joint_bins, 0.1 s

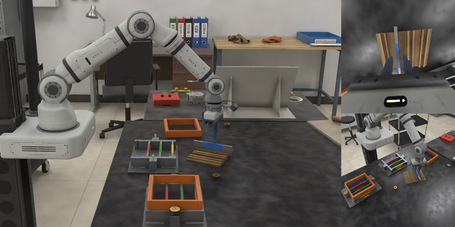R joints -7 50 86 0 44 30, 672 77 74, 0 0 -100, -39 -92 0, 28. Torso joints 534. Base. Camera 543 -1612 719, -3 95 -31, 100 3 1

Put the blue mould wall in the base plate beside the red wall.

128 131 128 128 125 128 65 128 128 128 128
